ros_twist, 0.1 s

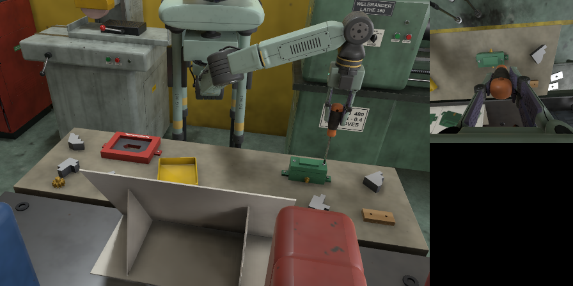R 627 361 1129, 0 0 -100, 24 97 0, 31. Base. Camera 1521 4 1594, -84 2 -54, 0 100 3

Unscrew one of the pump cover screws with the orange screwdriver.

twist: {linear: {x: -0.004, y: 0.002, z: 0.001}, angular: {x: -0.01, y: 0.00, z: -2.18}}
gripper: {position: 0.022}
cmd_vel: {linear: {x: 0.000, y: 0.000}, angular: {z: 0.00}}
